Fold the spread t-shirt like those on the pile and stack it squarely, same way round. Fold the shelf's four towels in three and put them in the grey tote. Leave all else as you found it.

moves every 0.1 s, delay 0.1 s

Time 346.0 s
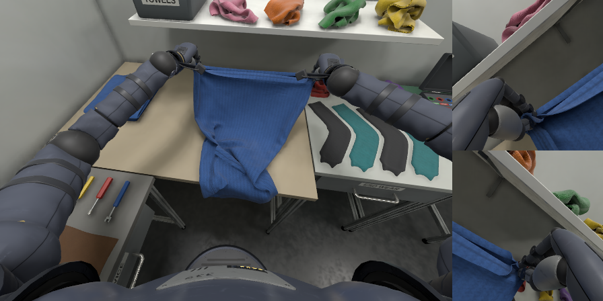C555 R585593398512582555518443580000t515539624i521550626m503545625r487547621l472549610e622567286 L475593417515583554478556421000t515459624i521449626m502452626r488453622l472412609e415584308 E500554

R496500492 L495500489 B510500495
R495499490500499500500 L494500487500499500500 B512500495
R494499490 L493500486 B513500494
R494500490500499500500 L492500486500499500500 B513500494
R493500489 L492500485 B514500494
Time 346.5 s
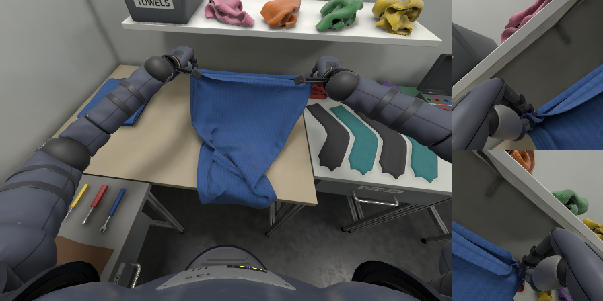C555 R582593394512582556517443581000t515539624i521550626m503545625r487547621l472549610e623567284 L472594411515582555479557420000t515459624i521449626m502452626r488453622l472412609e409586305 E500554

R493500488500499500500 L492500484500499501500 B515500494
R493500488500499500500 L492500483500498500500 B515500493
R493500487499498500500 L491500483 B516500492
R493499487 L492500482500499500500 B516500492
R492500487500499500500 L491500482 B517500493
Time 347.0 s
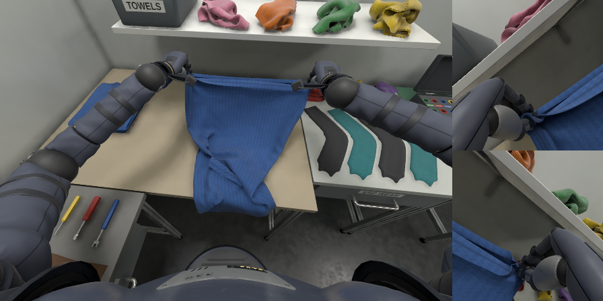C555 R578594387510583556515443581000t515539624i521550626m503545625r487547621l472549610e625567281 L467594402513582555481557420000t515459624i521449626m502452626r488453622l472412609e403589299 E500554

R491500487500498500500 L490500481499498501500 B517500493
R491500487 L489499481 B517500492
R492500487500499500500 L491500481500498500500 B517500492
R492500486500498500500e503497496 L491500481e486499487 B517500492
R492500486e503496496 L490500481500499500500e485497487 B517500492
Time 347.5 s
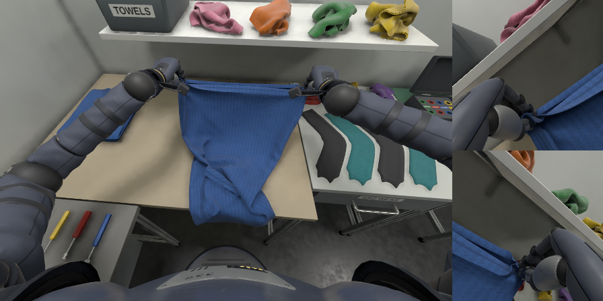C555 R573594380509582556513443581000t515539624i521550626m503545625r487547621l472549610e627568279 L462594392511582555483557419000t515459624i521449626m502452626r488453622l472412609e396590292 E500554

R492499487500499499500 L490500481500499500500 B517500492
R491500487500498499500 L491500481500498500500 B516500493
R492501488 L491500482 B516500493
R492500488500499500500 L491500482499498500500 B515500493
R492499488500498500500 L492500483 B515500493
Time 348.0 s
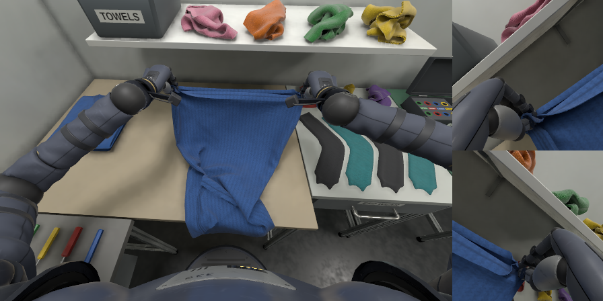C555 R568594373508582556510443582000t515539624i521550626m503545625r487547621l472549610e628567277 L457594382510582556485557419000t515459624i521449626m502452626r488453622l472412609e388590285 E500554

R493500489 L492500483500499501500 B514500494
R493500489500499500500 L492499484500499501500 B514500494
R493500490500499500500 L493500485500498500500 B513500495
R494499491500499500500 L493500486 B512500495
R495500492499498500500 L494500487500499500500 B510500495
